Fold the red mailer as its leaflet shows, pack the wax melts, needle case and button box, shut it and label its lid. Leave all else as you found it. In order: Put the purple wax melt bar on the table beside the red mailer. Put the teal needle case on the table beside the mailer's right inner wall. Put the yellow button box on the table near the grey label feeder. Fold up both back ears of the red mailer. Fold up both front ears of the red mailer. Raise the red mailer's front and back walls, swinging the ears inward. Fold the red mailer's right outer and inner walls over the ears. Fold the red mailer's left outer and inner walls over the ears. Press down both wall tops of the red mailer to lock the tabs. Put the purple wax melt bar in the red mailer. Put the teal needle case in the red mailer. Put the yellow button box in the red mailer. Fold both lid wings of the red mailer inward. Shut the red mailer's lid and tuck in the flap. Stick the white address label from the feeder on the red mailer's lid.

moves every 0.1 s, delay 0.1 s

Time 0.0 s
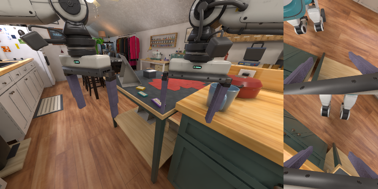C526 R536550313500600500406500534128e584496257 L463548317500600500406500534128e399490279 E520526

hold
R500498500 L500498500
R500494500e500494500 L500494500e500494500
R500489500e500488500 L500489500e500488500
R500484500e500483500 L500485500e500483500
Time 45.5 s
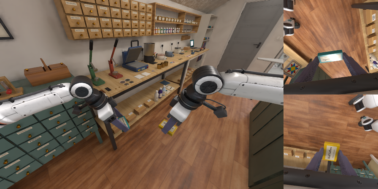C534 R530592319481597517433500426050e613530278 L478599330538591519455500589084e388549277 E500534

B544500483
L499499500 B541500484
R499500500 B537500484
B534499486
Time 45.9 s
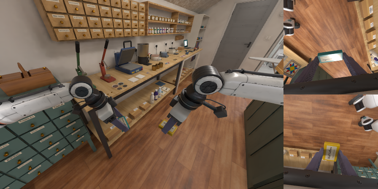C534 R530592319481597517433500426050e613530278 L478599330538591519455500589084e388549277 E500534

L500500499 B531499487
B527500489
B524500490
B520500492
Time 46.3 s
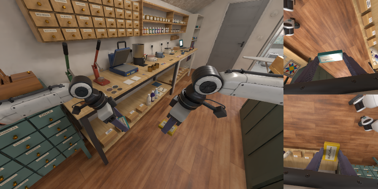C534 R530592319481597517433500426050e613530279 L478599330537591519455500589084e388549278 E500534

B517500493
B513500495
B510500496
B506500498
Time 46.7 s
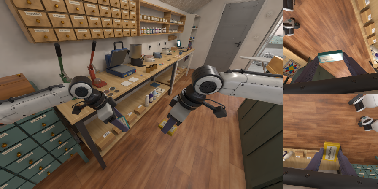C534 R530592319481597517433500426050e613530279 L478599330537591519455500589084e388549279 E500534

B502500499
B501500497
B504500492
B508500487
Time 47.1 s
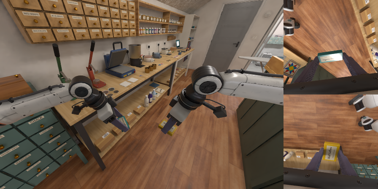C534 R530592319481597518433501426050e613530281 L478599331538591519455500589084e388549280 E500534

B511500482
B513500477
L501499500 B516499472
R501500500 B519499467
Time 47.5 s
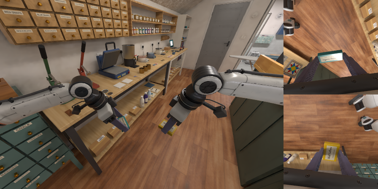C534 R530592319481597518433501426050e612530281 L478599330538591519455500589084e387549278 E500534

B522499463
B524499458
L500500500 B526499453
B529499449
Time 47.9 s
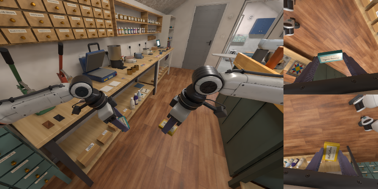C534 R530592319481597518433501426050e612530281 L478599330538591519455500589084e387549277 E500534

R501500500 B531499445
B533498442
L501500500 B535498438
B538498434
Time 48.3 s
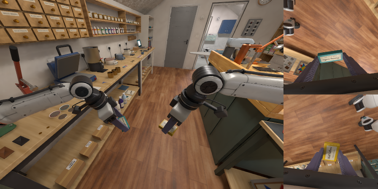C534 R531592319481597518433501426050e612530281 L478599330538591519455500589084e387549276 E500534

B539497431
B541497428
B542497426
B543497424
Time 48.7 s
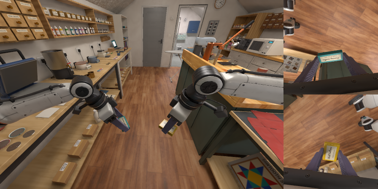C534 R530592319481597518433501426050e611530281 L478599331538591519455500589084e386549275 E500534

B544497422
B546497420
R501500500 B547496418
B547496417
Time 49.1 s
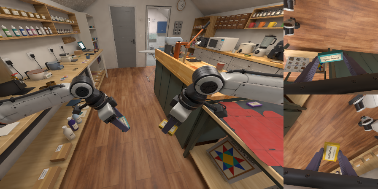C534 R531592319481597518433501426050e611530281 L478599330538591519455500589084e386549274 E500534

B547496417
B547497417
B547497416
B547496416
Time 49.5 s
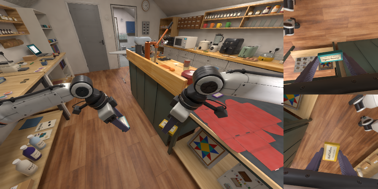C534 R531592319481597518433500426050e611530281 L478599330538591519455500589084e386549274 E500534

B547496417
B546496418
B546497420
B545497421
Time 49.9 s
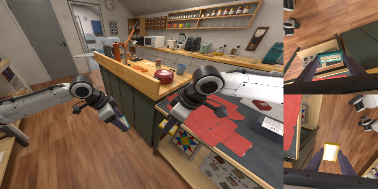C534 R531592319481597518433500426050e611530280 L478599330538591519455500589084e386549274 E500534

B544497423
B542497425
B541497427
B540497430
